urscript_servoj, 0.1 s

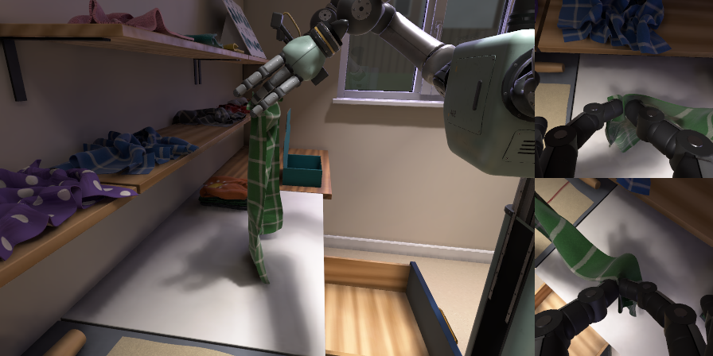R joints 134 40 -110 115 -49 11 -140, 575 -52 1216, 46 45 -76, 70 -71 0, 0, tips 0 -13 142, 23 89 140, 0 1 146, -23 78 145. L joints 139 40 -111 128 -72 -13 -96, 578 161 1219, 75 -2 -66, -3 -100 0, 0, tips 0 10 145, 23 -77 146, 0 -7 147, -23 -78 145. Torso joints 744. Base. Camera 445 797 1268, 16 -93 -32, -98 -18 2
servoj([2.3402, 0.7056, -1.9277, 2.0061, -0.8496, 0.1882, -2.4485]) # right
rq_move(255) # right
set_thumb([0.000, -0.013, 0.142]) # right
set_index([0.023, 0.089, 0.140]) # right
set_middle([0.000, 0.001, 0.146]) # right
set_ring([-0.023, 0.078, 0.145]) # right
servoj([2.4297, 0.6987, -1.9370, 2.2314, -1.2528, -0.2193, -1.6678]) # left
rq_move(255) # left
set_thumb([0.000, 0.010, 0.145]) # left
set_index([0.023, -0.077, 0.146]) # left
set_middle([0.000, -0.007, 0.147]) # left
set_ring([-0.023, -0.078, 0.145]) # left
set_torso([0.744])
set_base([0.000, 0.000, 0.0000])

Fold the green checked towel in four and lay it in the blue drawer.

servoj([2.3679, 0.7064, -1.9049, 1.9828, -0.8642, 0.2245, -2.4567]) # right
set_thumb([0.000, 0.014, 0.127]) # right
set_index([0.023, 0.090, 0.140]) # right
set_middle([0.000, -0.039, 0.109]) # right
set_ring([-0.023, 0.078, 0.144]) # right
servoj([2.4602, 0.7136, -1.9115, 2.2190, -1.2639, -0.2027, -1.6963]) # left
rq_move(254) # left
set_thumb([0.000, -0.006, 0.137]) # left
set_middle([0.000, 0.020, 0.132]) # left
set_base([0.000, 0.000, 0.0002])
